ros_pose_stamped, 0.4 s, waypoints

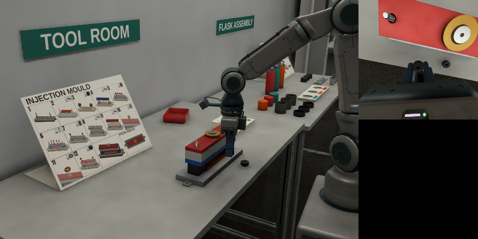R 410 96 93, -1 1 -100, 22 -98 -1, 25. Base. Camera 48 1138 566, 44 -84 -32, -89 -46 0
pose: {position: {x: 0.4099, y: 0.0961, z: 0.0928}, orientation: {x: -0.994, y: -0.110, z: 0.003, w: 0.004}}
gripper: {position: 0.0252}
base: {forward: 0.0000, left: 0.0000, turn_left: 0.000}

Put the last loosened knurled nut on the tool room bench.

pose: {position: {x: 0.4010, y: 0.0903, z: 0.0266}, orientation: {x: -0.999, y: 0.040, z: 0.003, w: 0.004}}
gripper: {position: 0.0193}
base: {forward: 0.0002, left: 0.0000, turn_left: 0.000}
